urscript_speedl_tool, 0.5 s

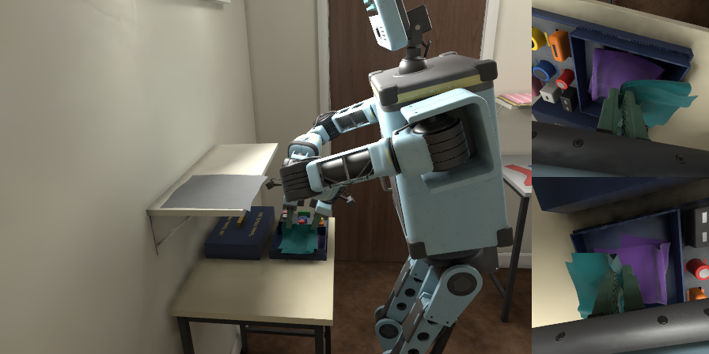R 35 652 1247, -14 99 -6, 17 9 98, 9. L 124 653 1229, -32 92 23, -23 16 -96, 8. Base. Camera 751, -3 35 94, 100 8 0

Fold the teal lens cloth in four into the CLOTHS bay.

speedl(in_tool([-0.002, 0.047, 0.034, 0.06, -0.05, 0.01]), a=5) # right
rq_move(238) # right
speedl(in_tool([0.012, -0.036, 0.045, -0.02, 0.04, -0.01]), a=5) # left
rq_move(241) # left
set_base([0.000, 0.000, 0.000])
